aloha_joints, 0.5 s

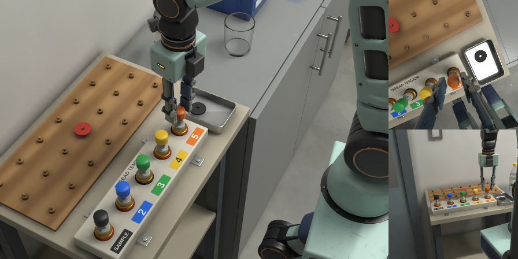R joints 1 10 -7 119 1 50 10, 420 -55 99, 1 -1 -100, -33 -94 0, 35. Torso joints 310. Camera 115 690 961, 22 -62 -76, -94 -35 1
[0.021, 0.178, -0.128, 2.073, 0.025, 0.880, 0.175, 0.25, 0.310]

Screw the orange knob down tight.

[0.140, 0.181, 0.002, 2.069, -0.003, 0.886, -0.906, 0.25, 0.310]
